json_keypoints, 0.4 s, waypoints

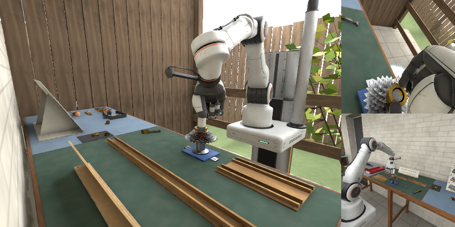R 572 58 93, 0 0 -100, -77 -64 0, 20, tips 23 38 154, 24 96 156, 9 63 90, -14 59 81, -31 59 73. Base. Camera 1059 499 302, -60 -77 -22, -78 62 -2
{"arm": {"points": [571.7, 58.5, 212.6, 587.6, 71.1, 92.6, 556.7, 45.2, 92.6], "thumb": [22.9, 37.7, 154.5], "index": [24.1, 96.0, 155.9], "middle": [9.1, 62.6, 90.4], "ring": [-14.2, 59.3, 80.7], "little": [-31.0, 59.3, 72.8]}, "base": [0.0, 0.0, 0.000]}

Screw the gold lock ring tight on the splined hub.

{"arm": {"points": [574.1, 57.3, 210.6, 586.4, 55.6, 90.6, 561.0, 59.7, 90.7], "thumb": [24.8, 46.0, 151.7], "index": [25.1, 89.7, 153.8], "middle": [9.2, 64.0, 88.7], "ring": [-14.3, 60.4, 79.6], "little": [-30.3, 59.2, 72.7]}, "base": [-0.2, 0.0, 0.000]}
